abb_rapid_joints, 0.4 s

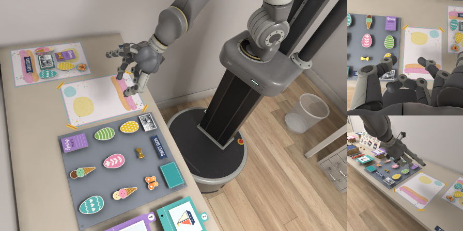R joints 34 15 11 133 53 -1 32, 546 -206 995, 51 -20 -84, -34 -94 2, 55, tips 0 -34 176, 30 126 155, 0 44 178, -30 -25 119. Torso joints 788. Camera 916 242 1631, -52 -31 -80, -69 70 18
MoveAbsJ [33.8,14.7,10.7,133.4,53.5,-1.4,32.1], vmax, fine, tool0;
g_MoveTo 54.7;
Set_thumb [0.0,-33.5,176.2];
Set_index [30.3,125.9,155.3];
Set_middle [0.0,44.5,177.8];
Set_ring [-30.3,-25.2,118.8];
Set_torso [788.4];

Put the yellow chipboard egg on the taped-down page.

MoveAbsJ [37.3,25.4,22.4,134.5,46.0,-17.9,50.7], vmax, fine, tool0;
g_MoveTo 54.4;
Set_thumb [0.0,-33.8,176.1];
Set_index [30.3,125.8,155.3];
Set_middle [0.0,44.3,177.8];
Set_ring [-30.3,-25.1,118.7];
